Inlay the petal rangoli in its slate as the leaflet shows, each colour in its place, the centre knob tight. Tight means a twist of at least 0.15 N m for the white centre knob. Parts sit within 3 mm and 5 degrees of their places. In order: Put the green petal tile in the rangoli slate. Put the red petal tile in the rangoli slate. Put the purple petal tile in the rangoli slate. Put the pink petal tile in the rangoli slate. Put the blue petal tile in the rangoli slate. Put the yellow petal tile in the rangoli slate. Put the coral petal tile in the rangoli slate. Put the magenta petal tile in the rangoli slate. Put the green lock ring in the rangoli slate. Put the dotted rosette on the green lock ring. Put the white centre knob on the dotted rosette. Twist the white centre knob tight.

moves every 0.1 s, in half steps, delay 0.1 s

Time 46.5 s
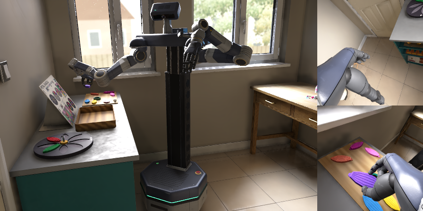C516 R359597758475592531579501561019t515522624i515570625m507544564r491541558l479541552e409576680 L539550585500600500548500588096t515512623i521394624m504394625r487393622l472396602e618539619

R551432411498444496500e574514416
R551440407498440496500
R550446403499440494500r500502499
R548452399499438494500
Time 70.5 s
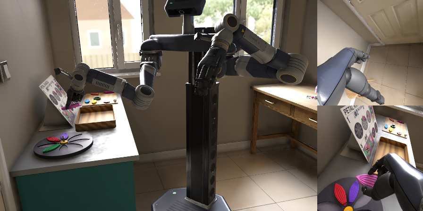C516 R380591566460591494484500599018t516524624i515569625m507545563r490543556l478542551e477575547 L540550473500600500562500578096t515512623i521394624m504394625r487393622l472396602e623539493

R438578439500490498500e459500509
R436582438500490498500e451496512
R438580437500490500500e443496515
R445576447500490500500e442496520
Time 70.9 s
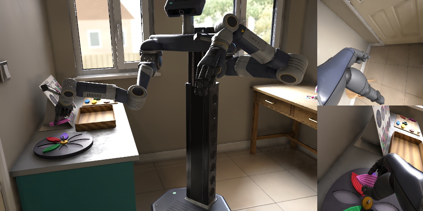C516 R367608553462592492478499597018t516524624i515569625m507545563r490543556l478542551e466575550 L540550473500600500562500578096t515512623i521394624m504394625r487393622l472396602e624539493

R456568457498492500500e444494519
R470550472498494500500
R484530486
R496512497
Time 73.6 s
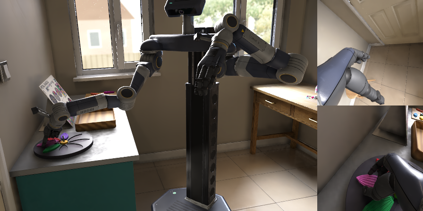C516 R357627543453587487473500596018t514523624i515568625m507545563r490543556l478542551e461579555 L540550473500600500562500578096t515512623i521394624m504394625r487393622l472396602e624539493

R504504503496500515500t501508498i501492498
Rt500499500i500499500
R502500502t500498500i500501500
R502500502t500497500i500503500
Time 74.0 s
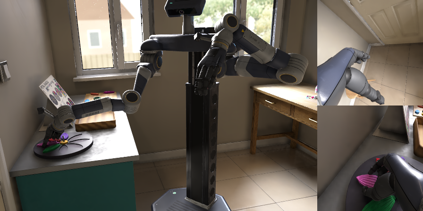C516 R357627543447584485473500596020t514522624i515570625m507545563r490543556l478542551e464583556 L540550473500600500562500578096t515512623i521394624m504394625r487393622l472396602e624539493

Rt499497500i500504500
Rt500493500i500507500m500499503r500499502l500499501
Rt500493500i500505500m500499506r500496503l500498504
Rt500493500i500503500m499500507r500499505l500499503
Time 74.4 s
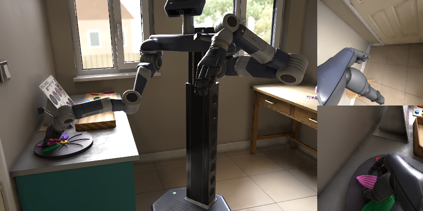C516 R357627543447584485473500596028t515517624i515576625m507543566r490541558l478540553e464583556 L540550473500600500562500578096t515512623i521394624m504394625r487393622l472396602e624539493

Rt500496500i500501500m499500506r500499503l501499506
R500494502m500500505r500501505
R500482502t500499500m500500504l501499504
R505462505500496500500t500501500r500501503
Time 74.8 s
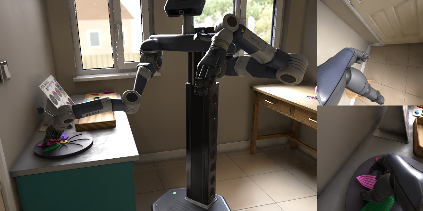C516 R357625543447584485473500596032t515513624i515577625m506543573r490541563l479539559e464582555 L540550473500600500562500578096t515512623i521394624m504394625r487393622l472396602e624539493

R515442510500488500500t500502500r500500502e536496483
R530432516498476502500t500499500i500504500
R545434522498464502500r500499501
R554438529498456502500r500499501
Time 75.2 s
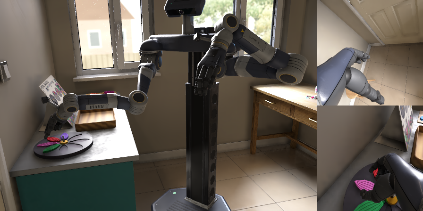C516 R363612545450583475456501590034t515513624i515580625m506544574r490541565l479539559e477584552 L540550473500600500562500578096t515512623i521394624m504394625r487393622l472396602e624539493

R561438535499450504500
R567440538499446504500
R569442537496442502500
R567444538496440502500
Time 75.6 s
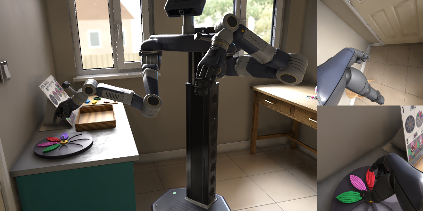C516 R378599551462581455425501566035t515512624i515581625m506544574r490540566l479539559e490589555 L540550473500600500562500578096t515512623i521394624m504394625r487393622l472396602e623539493

R567448536496440502500
R567452532496442502500
R558458529496448502500
R550464526496456501500
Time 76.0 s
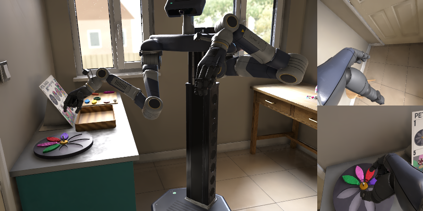C516 R393588557482579441404499529035t515512624i515581625m506544574r490540566l479539559e488592557 L540550473500600500562500578096t515512623i521394624m504394625r487393622l472396602e623539493

R535476518498468498500
R520486512498480498500
R509494507498490498500
hold
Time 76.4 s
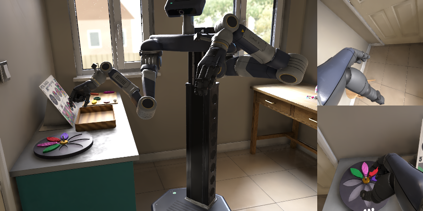C516 R399585560492578438401499513035t515512624i515581625m506544574r490540566l479539559e482591557 L540550473500600500562500578096t515512623i521394624m504394625r487393622l472396602e623539493

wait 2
R501500504500500500500
hold
B498497500
B494493499
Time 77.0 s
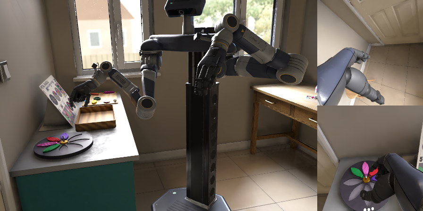C516 R399585560492578438401500512035t515512624i515581625m506544574r490540566l479539559e482591557 L540550473500600500562500578096t515512623i521394624m504394625r487393622l472396602e623539494

R499500504 B490488498
B486483496
B482478496
B478473495
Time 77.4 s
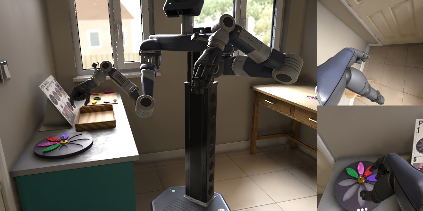C516 R397585570491578438401500513035t515512624i515581625m506544574r490540566l479539559e479591567 L537550482500600500563500578096t515512623i521394624m504394625r487393622l472396602e620539502

B475469494
B472465494
B469461493
B465457492
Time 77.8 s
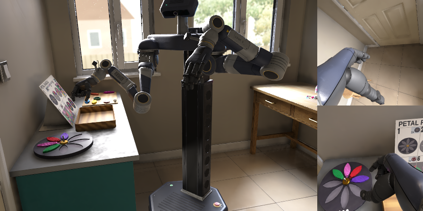C516 R392585592490578438401500515035t515512624i515581625m506544574r490540566l479539559e475591587 L530550501500600500565500576096t515512623i521394624m504394625r487393622l472396602e614539520

B462454491
B460452491
B459449491
B457447491
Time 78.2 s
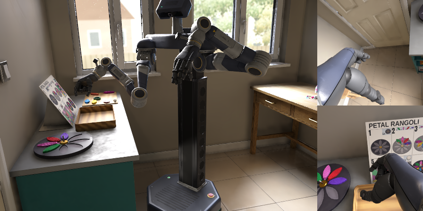C516 R387585623488578438402500518035t515512624i515581625m506544574r490540566l479539559e469591616 L522550528500600500567500574096t515512623i521394624m504394625r487393622l472396602e607539544

B456446490
B455445490
B454444490
B454444490
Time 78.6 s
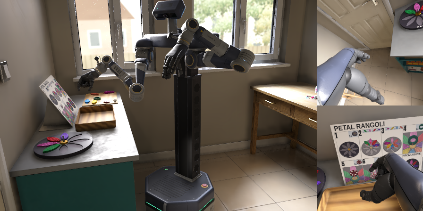C516 R381585658487578439402500521035t515512624i515581625m506544574r490540566l479539559e463591649 L514550559500600500569500572096t515512623i521394624m504394625r487393622l472396602e599539573

B454444489
B455445489
B456446490
B458448491
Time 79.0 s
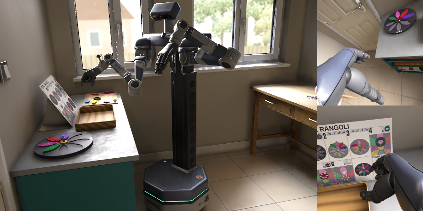C516 R377585694485578439403500524035t515512624i515581625m506544574r490540566l479539559e459591682 L506550591500600500571500570096t515512623i521394624m504394625r487393622l472396602e592539602

B459450491
B461452491
B463455492
B466458492
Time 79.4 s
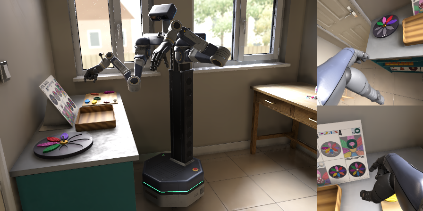C516 R374585726483578440404500527035t515512624i515581625m506544574r490540566l479539559e455591711 L500549619500600500573500568096t515512623i521394624m504394625r487393622l472396602e586539627

B469462493
B472466494
B476470495
B480474495
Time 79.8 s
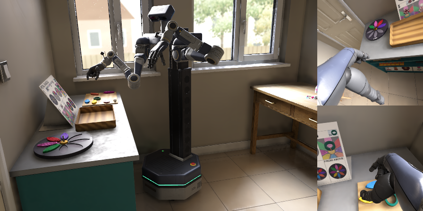C516 R372585748482578440404500528035t515512624i515581625m506544574r490540566l479539559e453591732 L497549640500600500574500567096t515512623i521394624m504394625r487393622l472396602e583539646

B483479496
B487484497
B491489498
B495494499
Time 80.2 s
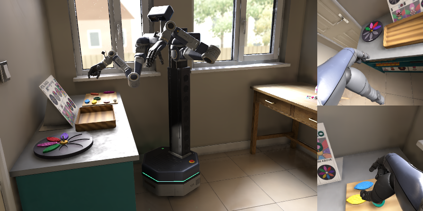C516 R371585759481578440404500529035t515512624i515581625m506544574r490540566l479539559e453591742 L495549649500600500575500566096t515512623i521394624m504394625r487393622l472396602e581539655

hold
hold
hold
hold
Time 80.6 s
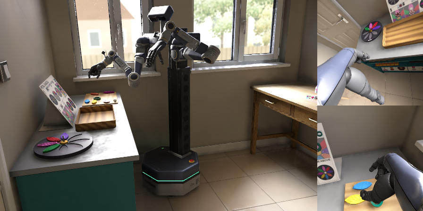C516 R371585759481578440404500529035t515512624i515581625m506544574r490540566l479539559e453591743 L495550649500600500575500566096t515512623i521394624m504394625r487393622l472396602e581539655

hold
hold
hold
hold
R494512499500494500500
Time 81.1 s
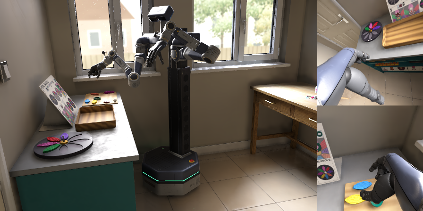C516 R372585760481578440404500529035t515512624i515581625m506544574r490540566l479539559e453591743 L495550650500600500575500566096t515512623i521394624m504394625r487393622l472396602e581539655

R487528496498488500500
R474552489498478500500
R461576481498468500500
R453598476496460501500
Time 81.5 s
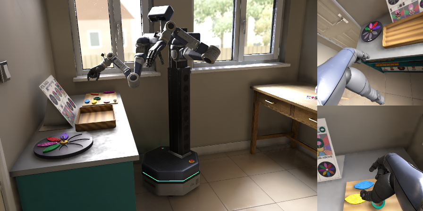C516 R368593757489578438401500517035t515512624i515581625m506544574r490540566l479539559e451595747 L495550650500600500575500566096t515512623i521394624m504394625r487393622l472396602e581539655

R450608474496458501500e466516535
R455602478496462501500e463510529
R465590480496468501500e465506529
R478566489498480500500
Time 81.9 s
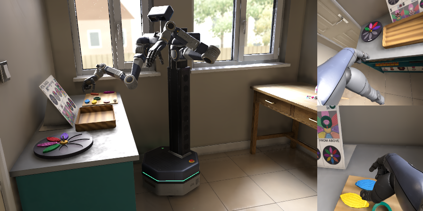C516 R358615751509576435401501487035t515512624i515581625m506544574r490540566l479539559e443597754 L495550650500600500575500566096t515512623i521394624m504394625r487393622l472396602e581539656

R489540495498490502500
R496518501
R500504502500500500500
hold
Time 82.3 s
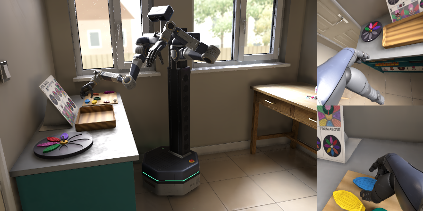C516 R356623750513575436402500480035t515512624i515581625m506544574r490540566l479539559e442598756 L495550650500600500575500566096t515512623i521394624m504394625r487393622l472396602e581539656

hold
R500510502500502502500
R500522502
R500526502
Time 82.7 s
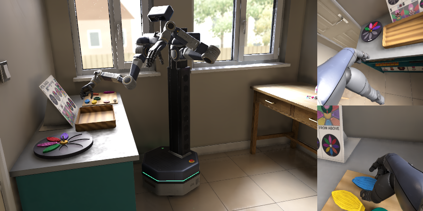C516 R356626750512575436402500481035t515512624i515581625m506544574r490540566l479539559e443599756 L495550650500600500575500566096t515512623i521394624m504394625r487393622l472396602e581539656

R500520502t500505500i500496500
R500512502t500513500i500488500
R502506502i500488500
Rt500507500
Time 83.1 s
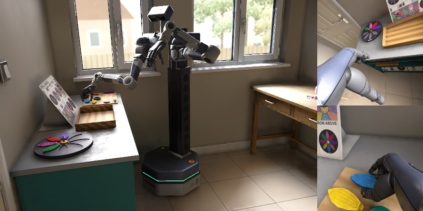C516 R356629750512575436402500481021t515522625i515572625m506544574r490540566l479539559e443600757 L495550650500600500575500566096t515512623i521394624m504394625r487393622l472396602e581539656

Rt501503499
Rt501508498i501490498m500500497r500500497l500500498
Rt501514496i502485496
R500498502t501513497m500500497r500500497l501500497
R500488502t501516497i502484496m500500497r500500497
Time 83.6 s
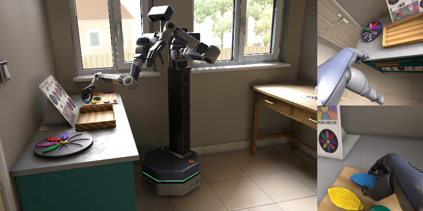C516 R356629750512576436402500481019t515523624i515570625m506544571r490540563l479539557e444600757 L495550650500600500575500566096t515512623i521394624m504394625r487393622l472396602e581539656

R500474500500502500500m500500497l501501497
R503452494502508500500m500500497r500500497
R508432485502514500500m500500497r500500497l500500498e514484468
R511412476502522500500m500500497l500500498e525478457
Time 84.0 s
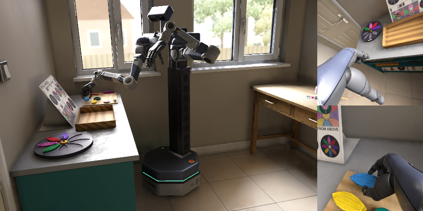C516 R357619749509576436401500486019t515523624i515570625m506544567r491540560l479540554e445598753 L495550650500600500575500566096t515512623i521394624m504394625r487393622l472396602e581539656

R512400468504530499500m500500497r499501497l500500498e532474454
R514396466506532501500e534468451
R514398466504532501500m500501498l500501499
R512410470504530499500
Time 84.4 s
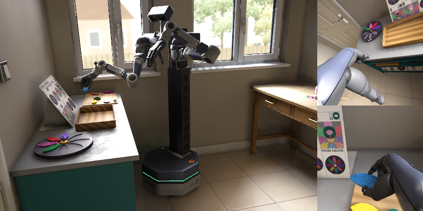C516 R359598741493578438401499510019t515523624i515570625m506544564r490541557l479540552e452591743 L495550650500600500575500566096t515512623i521394624m504394625r487393622l472396602e581539655

R509424475504526499500r500502499l500501499
R506448483502518500500
R505468491500510500500
R502486498
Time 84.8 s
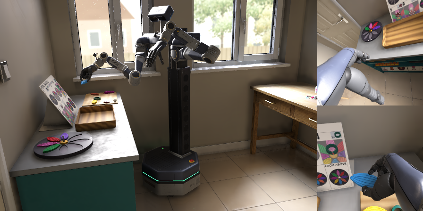C516 R360585737484579441403499525020t515523624i515570625m506545563r490543556l478541551e455586738 L495550649500600500575500566096t515512623i521394624m504394625r487393622l472396602e581539655

R500496500
R500500502500500498500
hold
R500500502500500500500
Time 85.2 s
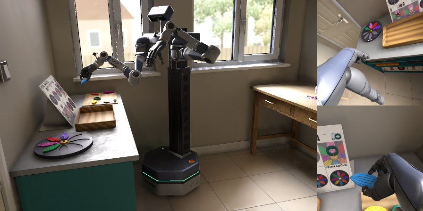C516 R360585736485580442403500525020t515523624i515570625m506545563r490543556l478541551e455585737 L495550649500600500575500566096t515512623i521394624m504394625r487393622l472396602e581539656

hold
hold
B502503500
B505509500
B509516500
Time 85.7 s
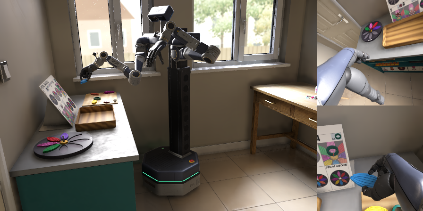C516 R360585735485579441403500525020t515523624i515570625m506545563r490543556l478541551e456585736 L495549649500600500575500566096t515512623i521394624m504394625r487393622l472396602e581539654

B513522500
B516528500
B519533500
B522538500
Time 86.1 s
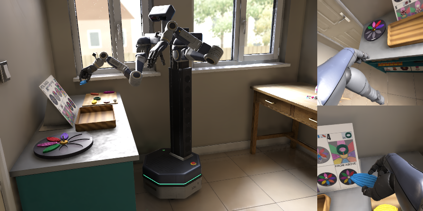C516 R363585722485580442403500525020t515523624i515570625m506545563r490543556l478541551e458585722 L498550635500600500575500566096t515512623i521394624m504394625r487393622l472396602e584539640

B525543500
B528548500
B530551500
B532554500
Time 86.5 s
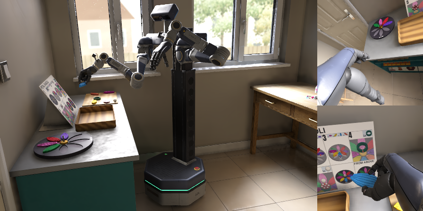C516 R367585698485580441403500525020t515523624i515570625m506545563r490543556l478541551e463585699 L502550611500600500575500566096t515512623i521394624m504394625r487393622l472396602e588539617

B534557500
B535560500
B535561500
B536561500
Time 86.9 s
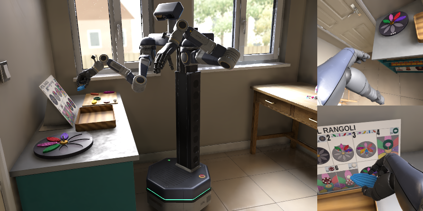C516 R373585669485580442403500525020t515523624i515570625m506545563r490543556l478541551e469585670 L508550582500600500575500566096t515512623i521394624m504394625r487393622l472396602e594539588

B536561500
B535561500
B535560500
B534558500
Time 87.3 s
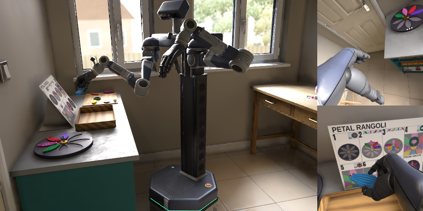C516 R379585638485580442403500525020t515523624i515570625m506545563r490543556l478541551e474586639 L514550551500600500575500566096t515512623i521394624m504394625r487393622l472396602e600539557

B532555500
B530552500
B528548500
B526544500
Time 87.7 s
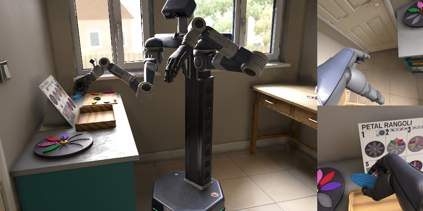C516 R384585612485580442403500525020t515523624i515570625m506545563r490543556l478541551e480585613 L519550525500600500575500566096t515512623i521394624m504394625r487393622l472396602e605539531

B523539500
B520534500
B516529500
B513523500
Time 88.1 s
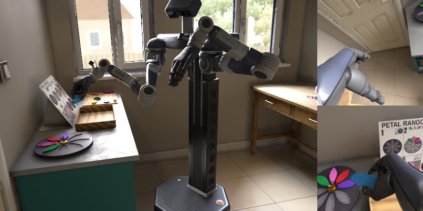C516 R388585594485580442403500525020t515523624i515570625m506545563r490543556l478541551e483585596 L523550507500600500575500566096t515512623i521394624m504394625r487393622l472396602e609539514

R501498506 B510516500
B506510500
hold
hold
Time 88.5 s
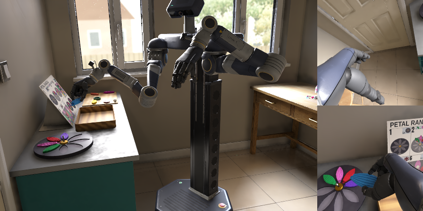C516 R389585589485580442403500525020t515523624i515570625m506545563r490543556l478541551e484585590 L524550502500600500575500566096t515512623i521394624m504394625r487393622l472396602e610539508

hold
hold
hold
hold
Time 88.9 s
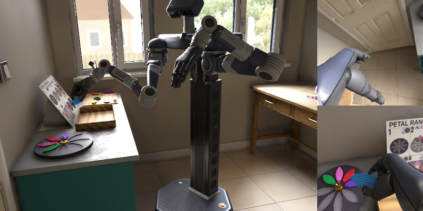C516 R389585589485580442403500525020t515523624i515570625m506545563r490543556l478541551e484585590 L524550502500600500575500566096t515512623i521394624m504394625r487393622l472396602e610539508

hold
hold
hold
R501506496500506500500
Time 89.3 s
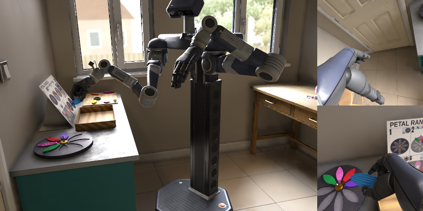C516 R389585589485580442403500525020t515523624i515570625m506545563r490543556l478541551e484585590 L524550502500600500575500566096t515512623i521394624m504394625r487393622l472396602e610539508

R506512487502514500500
R511524474504524498500
R515536460504536498500
R519550447506546497500
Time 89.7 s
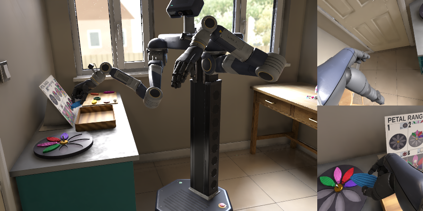C516 R391591583476581447409501542020t515523624i515570625m506545563r490543556l478541551e494588590 L524550502500600500575500566096t515512623i521394624m504394625r487393622l472396602e610539508

R520556439508554497500
R522558433507558495500
R521560431505558495500
R520564433505558495500
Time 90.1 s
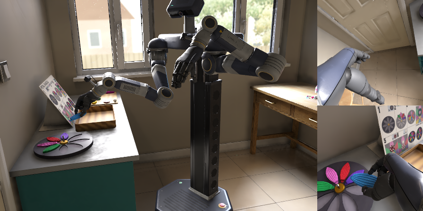C516 R395604569460585465434500575020t515523624i515570625m506545563r490543556l478541551e504587590 L524550502500600500575500566096t515512623i521394624m504394625r487393622l472396602e610539508

R516566439505556493500
R513560446503550494500
R513554456501542496500
R511542472500528498500
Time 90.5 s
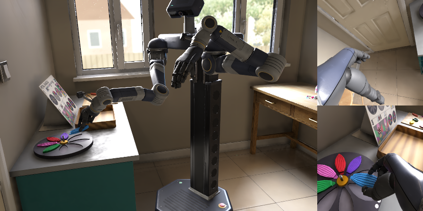C516 R398618557454587484466499594020t515523624i515570625m506545563r490543556l478541551e495580585 L524550502500600500575500566096t515512623i521394624m504394625r487393622l472396602e610539508

R506528487500514498500
R503514496
R500502500
hold
